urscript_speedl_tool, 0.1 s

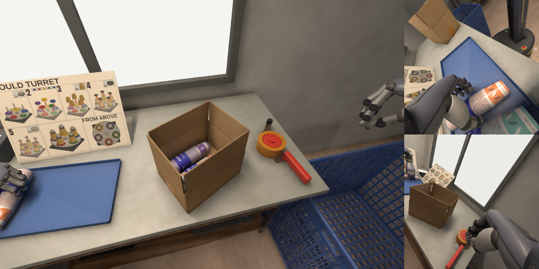R 369 284 315, -32 94 7, -58 -26 77, 0, tips 15 41 124, 21 51 126, 4 49 125, -12 51 122, -28 53 109. L -613 553 277, -17 98 -3, -97 -18 -15, 62, tips 15 -8 124, 21 -85 126, 4 -85 125, -13 -86 122, -28 -87 109. Base. Head 4 46. Camera 1392, 0 72 70, 100 0 0

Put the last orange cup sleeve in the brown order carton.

speedl(in_tool([0.000, 0.000, 0.000, 0.00, 0.00, 0.00]), a=5) # right
rq_move(254) # right
set_thumb([0.000, 0.000, 0.000]) # right
set_index([0.000, 0.000, 0.000]) # right
set_middle([0.000, 0.000, 0.000]) # right
set_ring([0.000, 0.000, 0.000]) # right
set_little([0.000, 0.000, 0.000]) # right
speedl(in_tool([0.005, -0.018, 0.057, 0.00, 0.00, 0.00]), a=5) # left
rq_move(89) # left
set_thumb([0.000, 0.000, 0.000]) # left
set_index([0.000, 0.000, 0.000]) # left
set_middle([0.000, 0.000, 0.000]) # left
set_ring([0.000, 0.000, 0.000]) # left
set_little([0.000, 0.000, 0.000]) # left
set_base([0.000, 0.000, 0.00])
set_head([0.00, 0.00])
